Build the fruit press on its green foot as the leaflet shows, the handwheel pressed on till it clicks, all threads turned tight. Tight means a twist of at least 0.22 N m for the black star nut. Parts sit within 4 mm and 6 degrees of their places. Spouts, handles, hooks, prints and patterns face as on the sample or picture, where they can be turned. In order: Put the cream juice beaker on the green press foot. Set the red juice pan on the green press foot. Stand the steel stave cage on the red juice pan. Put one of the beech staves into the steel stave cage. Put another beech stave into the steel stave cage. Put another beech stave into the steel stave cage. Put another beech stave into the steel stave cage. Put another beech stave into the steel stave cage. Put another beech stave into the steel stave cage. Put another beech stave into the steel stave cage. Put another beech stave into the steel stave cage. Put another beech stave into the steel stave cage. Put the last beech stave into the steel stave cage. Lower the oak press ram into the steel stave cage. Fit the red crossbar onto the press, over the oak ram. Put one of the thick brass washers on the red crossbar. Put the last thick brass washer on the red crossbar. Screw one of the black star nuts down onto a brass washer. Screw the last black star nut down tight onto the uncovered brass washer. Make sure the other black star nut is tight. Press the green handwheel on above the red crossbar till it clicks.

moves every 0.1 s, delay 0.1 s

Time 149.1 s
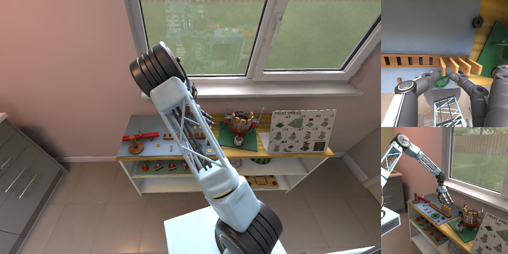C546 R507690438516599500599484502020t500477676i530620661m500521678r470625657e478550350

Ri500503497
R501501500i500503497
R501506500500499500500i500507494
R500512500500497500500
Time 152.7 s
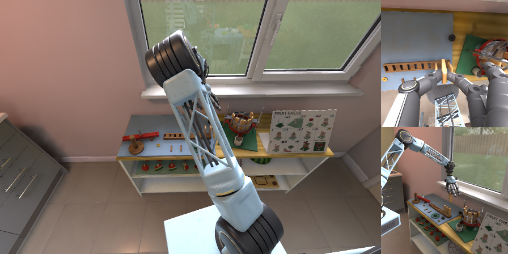C546 R524662454514599500599486493004t500484675i530596676m500512677r470603673e488544351

R542485526501508502500
R545488524501509502500
R546490521501510502500
R549492516501511502500
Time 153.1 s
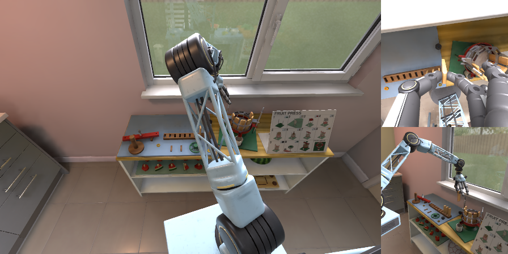C546 R543656465511599499597489480004t500484675i530595677m500512677r470603673e499548361

R550493511501511502500e525509517
R551493502501512502500
R549494494501513502500
R546495485501513502500
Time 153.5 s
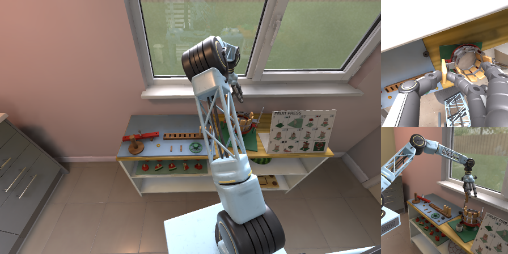C546 R564653468508600498593492463004t500484675i530595677m500512677r470603673e511552368

R538499481501512502500
R523510485500508501500
R510520492
R503520498
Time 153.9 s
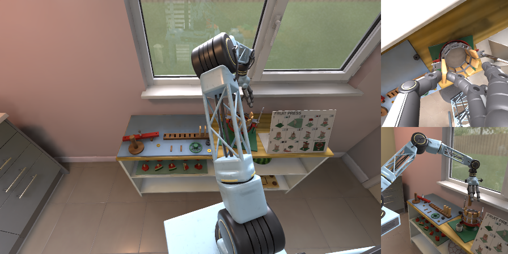C546 R578656461505600498586495450004t500484675i530595677m500512677r470603673e518550369

R501513499
R500505499
hold
hold
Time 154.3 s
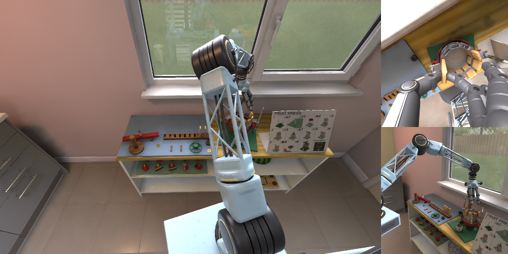C546 R578660461505600497586494450004t500484675i530595677m500512677r470603673e518552370

hold
R500504499
R499509497501499500500
R499512498
R500513499
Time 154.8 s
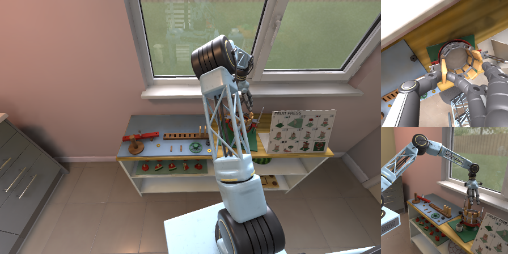C546 R578662460505600498587494450004t500484675i530595677m500512677r470603673e518552370

R501518500
R500522500
R499523500
R499523499
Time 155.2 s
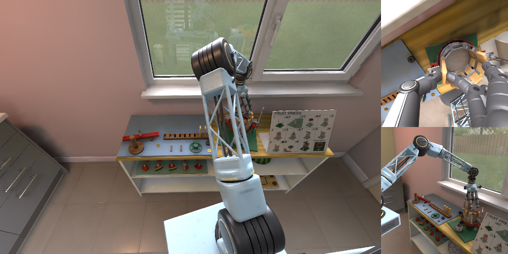C546 R578670460505600498587495451004t500484675i530595677m500512677r470603673e518554372

R500519499e498510506
R500514500e498508505
R500510500e500505504
R500507500e501503503
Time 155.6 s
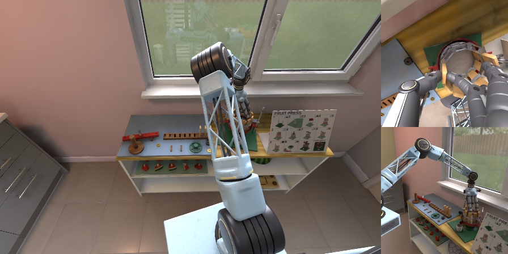C546 R578678460505600498587495451004t500484675i530595677m500512677r470603673e518558374

R500504500e500502501
Re500501501
hold
hold
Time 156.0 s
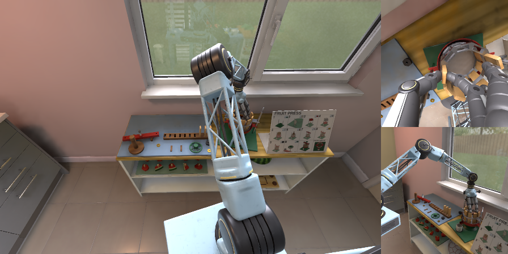C546 R578680460505600498587495450004t500484675i530595677m500512677r470603674e518559375

R500501499t500510496m500486494r500504498
R500502499t500503499m500495498r500501499
R500502500t500499500m500501500r500499500
Rr500502499
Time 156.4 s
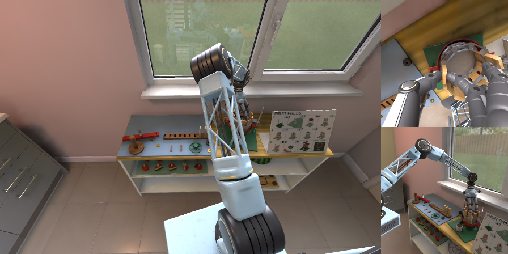C546 R578680460505600498587495451005t500484675i530595677m500513677r470603673e518559375

R500501500500500501500t500499500r500497502
R500498500t500499500m500500499
R501493500t500496500i500504498m500503500r500501499
R500487500t500495500m500505500r500505497
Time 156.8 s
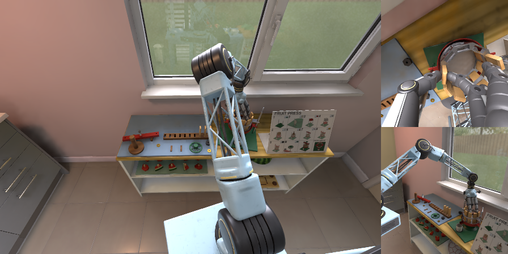C546 R578680460504600498587495451009t500482675i530595677m500514677r470599676e518559375

R500482500i500505498m500505500r500508495
R500478500t500498500i500515491r500516490
R500472500i500516490m500502500r500511493
R499464499i500519487m500501501r500515489
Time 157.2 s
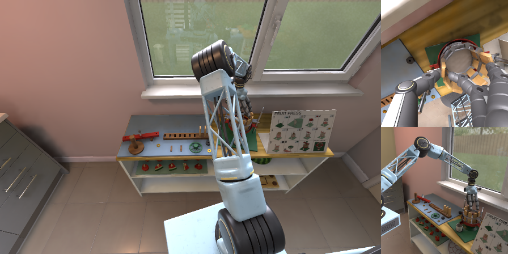C546 R578672460504600499587495450018t500478675i530605671m500519677r470608670e518556373

R494457498500499499500i500514490m500501501r500508494
R487456496500497499500t500499501i500510492r500507495
R472470490499493499500r500506495e482482480
R458489485499490498500i500503497
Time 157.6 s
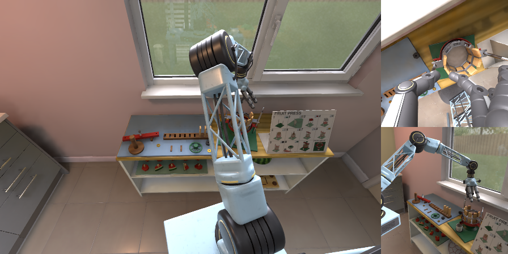C546 R574654459506600499588495453020t500478676i530622659m500520678r470619662e517548366

R452506483499488497500r500505496
R454516483499488497500r500503497
R459525484499490498500
R460531486499491498500r500503497
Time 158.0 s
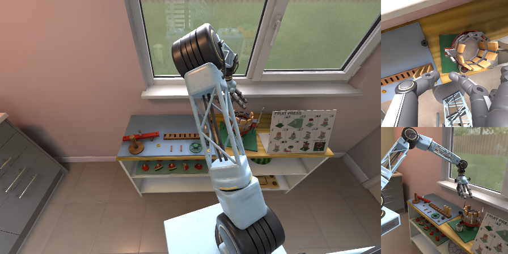C546 R555657452510600500595491469020t500477676i530624657m500520678r470622659e505542357

R461533486499491498500
R462533486499490498500
R462533486499490498500r500504496
R462533486499491498500
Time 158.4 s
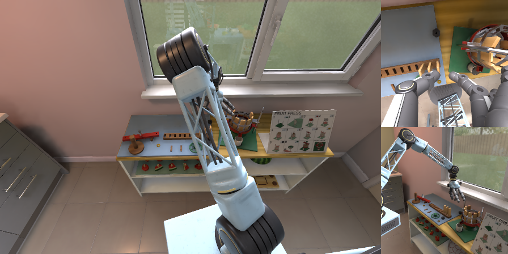C546 R537672446513599500598488484020t500477676i530624657m500520678r470622659e495543354

R464531487499492498500
R467529487499492499500r500504496
R472524489499493499500
R478519492500494499500
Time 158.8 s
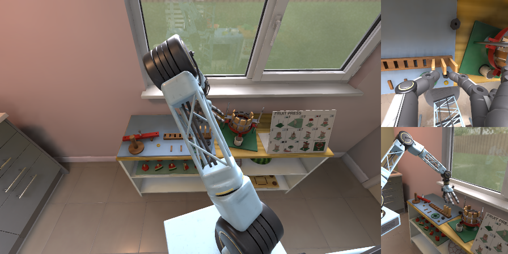C546 R523685441515599500599485496020t500477676i530624657m500520678r470622660e486547353

R485512495500496500500
R491508496500498500500
R496504498
hold
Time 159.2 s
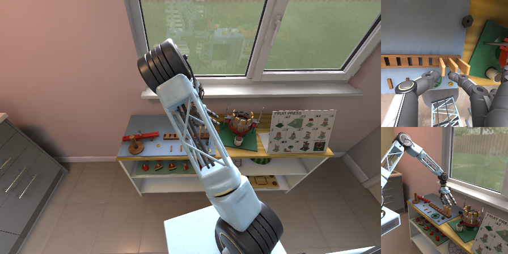C546 R516690438516599501599484501020t500477676i530624657m500520678r470622660e482549352

hold
hold
R500506500
R500513500
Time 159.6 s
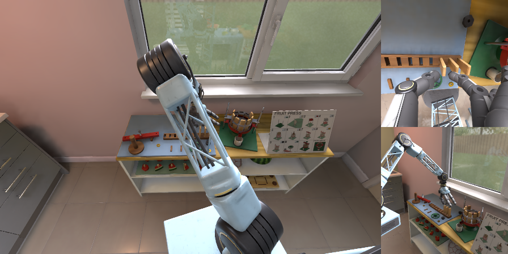C546 R516690439516599501599484501020t500477676i530624657m500520678r470622659e482549352

R500516500
R498514500e494510505
R497510500500500500500
R496507500
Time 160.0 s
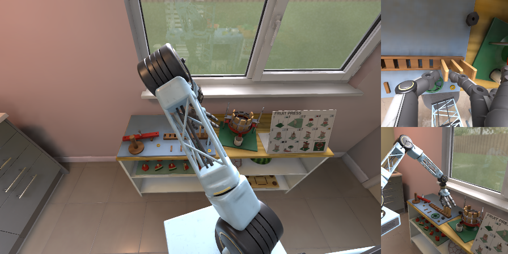C546 R516697439516599500599484501020t500477676i530624657m500521678r470622659e481552354

R497503500
hold
R500500500
hold
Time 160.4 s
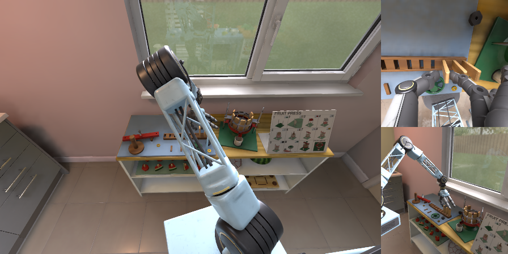C546 R515698439516599500599484501020t500477676i530624657m500520678r470622659e480554355

Rt500503500m500498500r500503497
Rt500506500m500495500
Rm500495500
Rt500506500m500495500
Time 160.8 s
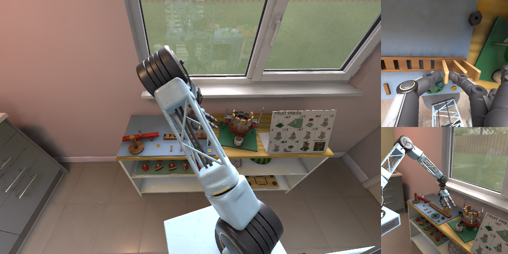C546 R515698439516599500599484501014t500480676i530624657m500518678r470621660e480554355

Rt500506500m500495500
Rt500506500m500495500
Rt500503498m500496498r500503497
Rt500507496i500496503m500487494r500501499
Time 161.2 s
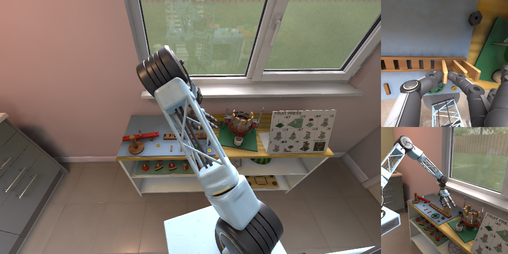C546 R515698439516599500599484501006t500485677i530624657m500515679r470621660e480554355

Rt500512494i500493505m500479490r500497503
Rt500514494i500492506m500478490r500494505
R500498500i500492506r500492506
R499492500i500493505r500492506
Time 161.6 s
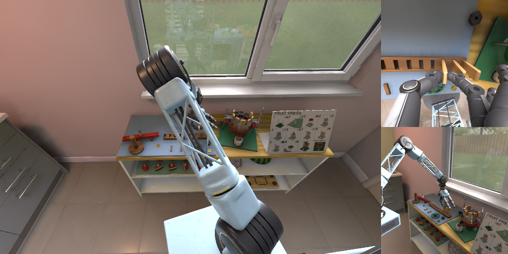C546 R515698438516599500599484501004t500486676i530617662m500513678r470616664e480554355

R499485500i500492505r500494504
R499478500i500492505r500496503
R501472500
R505464500500499500500i500495503r500497502
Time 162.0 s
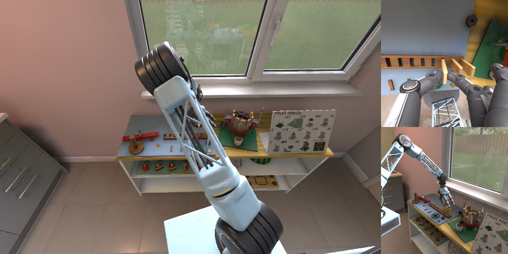C546 R515691438516599501599484501004t500486676i530608668m500513678r470609669e480551352

R510457499499498500500i500495503r500499501
R515453500499497501500i500495503
R521454501499496501500
R531461501499493501500i500495503
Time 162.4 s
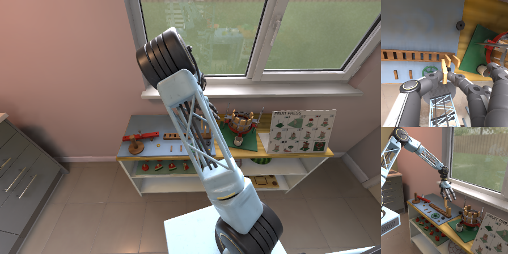C546 R521670438515599501599485506004t500486676i530602672m500513678r470607671e487538344

R540469502499491501500
R547474503499490501500i500495503
R548477505499490502500i500495503
R548481507499490502500
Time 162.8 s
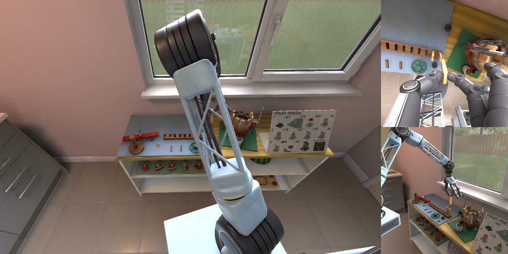C546 R537659439513599502597486518004t500486676i530598675m500513678r470606671e497532343

R550485509499490501500
R551487510499489501500
R550489512499489502500
R550491515499489502500
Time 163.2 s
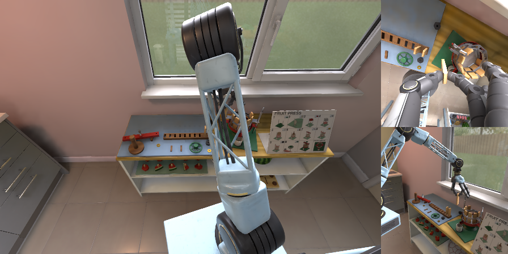C546 R559652443511599502593489534004t500486676i530595676m500513678r470606671e512530346

R550493517500489501500e529508517
R550496518500489501500e529511519
R548498520500489502500e531513521
R548501523500489502500
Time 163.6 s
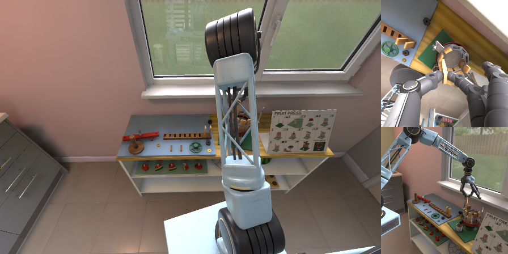C546 R581649450508600503586492550004t500486676i530594676m500513678r470606671e525533354

R547503524501489501500
R544505523501490501500
R537508521501491501500
R524516514501494501500
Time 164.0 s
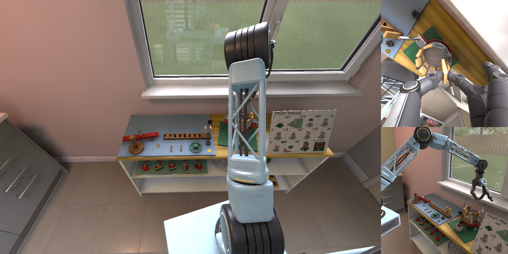C546 R600651460505600503578494563004t500486676i530594676m500513678r470606671e540541363

R510522507
R502519502
R500513500
R500506499
